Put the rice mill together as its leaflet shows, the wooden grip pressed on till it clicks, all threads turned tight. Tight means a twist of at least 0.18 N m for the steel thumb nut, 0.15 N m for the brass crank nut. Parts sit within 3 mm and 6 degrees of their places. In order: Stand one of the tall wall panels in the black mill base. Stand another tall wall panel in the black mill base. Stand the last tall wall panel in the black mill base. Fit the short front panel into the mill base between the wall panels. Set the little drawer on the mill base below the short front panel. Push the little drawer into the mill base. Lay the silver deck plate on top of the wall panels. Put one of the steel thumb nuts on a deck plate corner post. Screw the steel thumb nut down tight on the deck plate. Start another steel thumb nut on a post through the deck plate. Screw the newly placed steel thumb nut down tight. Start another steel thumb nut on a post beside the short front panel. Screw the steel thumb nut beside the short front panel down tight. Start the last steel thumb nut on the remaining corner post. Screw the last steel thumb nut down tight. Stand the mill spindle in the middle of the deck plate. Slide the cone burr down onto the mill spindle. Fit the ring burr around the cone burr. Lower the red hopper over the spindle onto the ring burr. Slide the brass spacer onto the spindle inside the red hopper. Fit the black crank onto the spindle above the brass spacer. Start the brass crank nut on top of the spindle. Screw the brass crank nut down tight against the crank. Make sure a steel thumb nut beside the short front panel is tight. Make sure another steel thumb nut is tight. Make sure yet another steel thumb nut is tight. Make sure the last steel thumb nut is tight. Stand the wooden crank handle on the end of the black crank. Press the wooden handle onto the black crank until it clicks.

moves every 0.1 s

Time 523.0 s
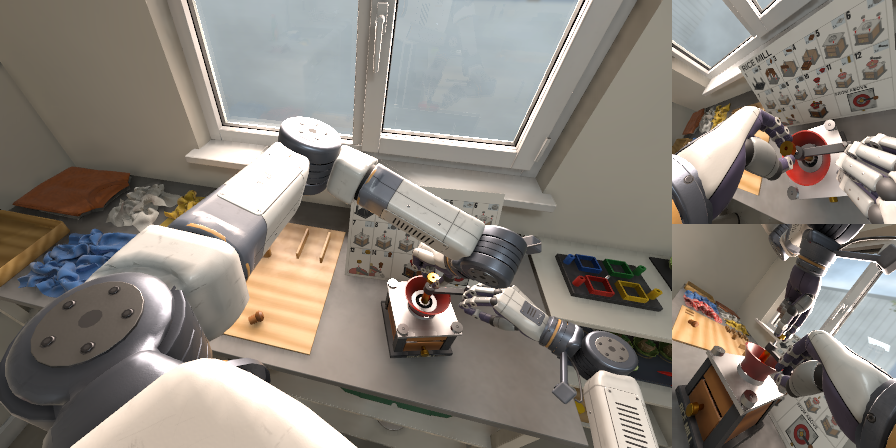C544 R574642331448570549449428547002t515538624i521555626m504555626r488556622l473558609e585623223 L555630342500600500529500404017t513470624i524437626m506439625r490457556l478458551e490560350

hold
L500501500499500502500
L501501500498500504500
L502503499498500504500
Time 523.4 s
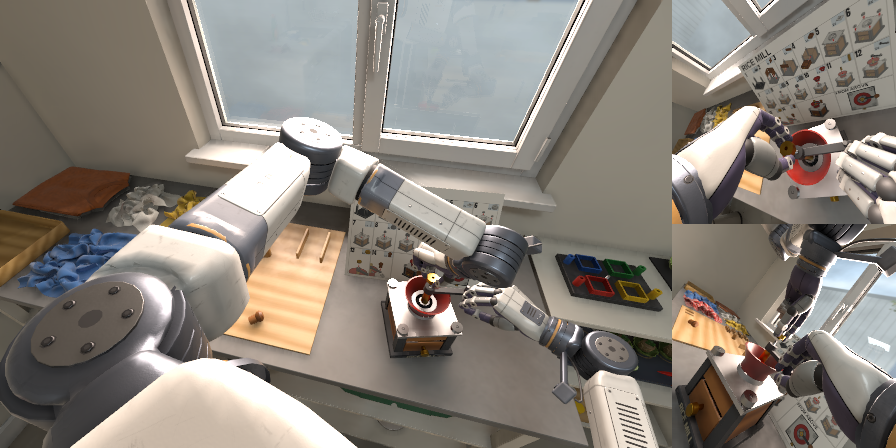C544 R574642330448570549449428548002t515538624i521555626m504555626r488556622l473558609e585623223 L555630342498600499529499404017t513470624i524437626m506439625r490457556l478458551e490560350

L502506499
L500508500t503484496i499510497
L499507500
L499504500
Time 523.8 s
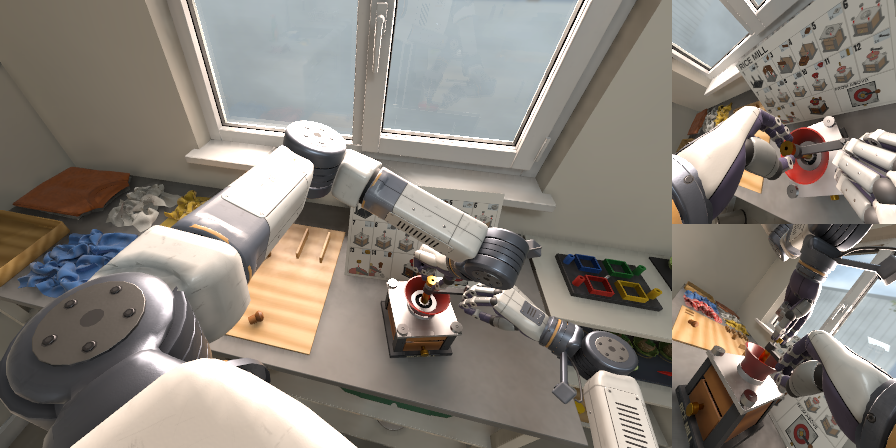C544 R574642331448570549449428548002t515538624i521555626m504555626r488556622l473558609e584623223 L555632342496600498529499404017t514470624i524437626m506439625r490457556l478458551e491561349

L500502500
hold
hold
hold
L500501500501501499500
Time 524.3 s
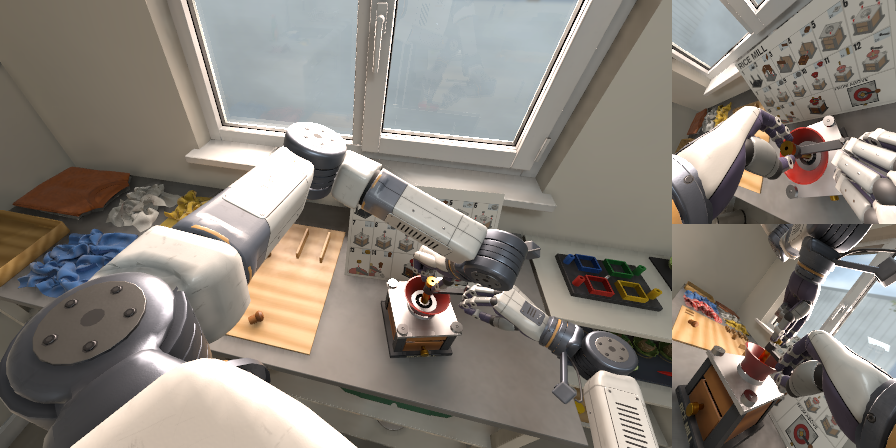C544 R574642330448570549449428548002t515538624i521555626m504555626r488556622l473558609e584623223 L555633342496600498529499404017t514470624i525437626m506439625r490457556l478458551e491562349

L500502499501501498500
L500503499501502497500
L500503499501506497500t504484495i497511497
L499502500501524498500e483491506
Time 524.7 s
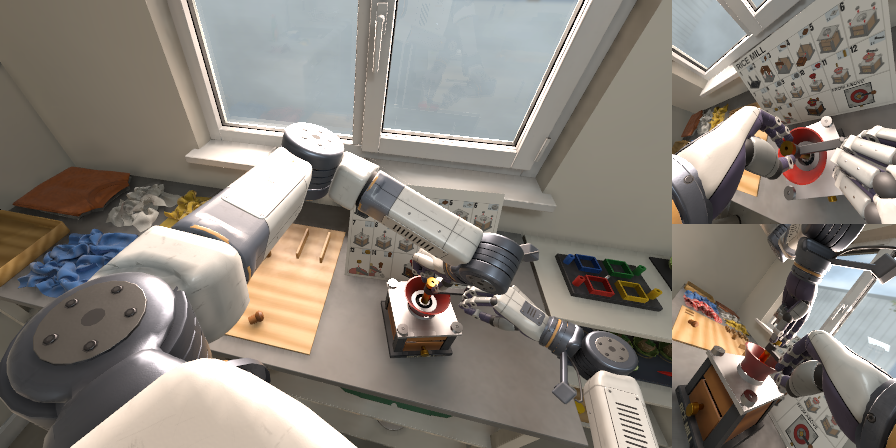C544 R574642330448570549449428548002t515538624i521555626m504555626r488556622l473558609e585623223 L555634342499600500525500403017t514470624i524437626m506439625r490457556l478458551e490562350

L499501500500545499500
L499501500500558500500e455481512
L499502500500563500500
L499502500500563500500t500484495i498512496m501504499e448484508
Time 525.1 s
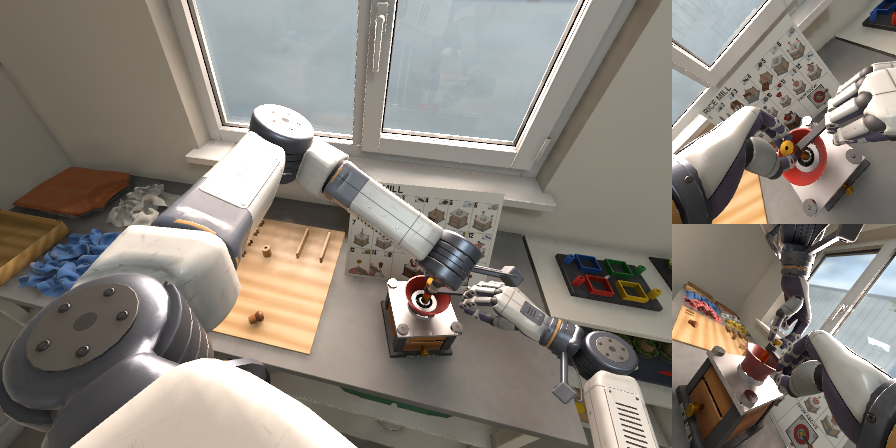C544 R574642331448570549449428547002t515538624i521555626m504555626r488556622l473558609e585623223 L555634342500600500471500404017t516470624i524437626m506440625r490457556l478458551e476556354

L499501500499562500500
L499501500499559500500e463482500
L499502500499555500500
L500502500499546500500e493474498
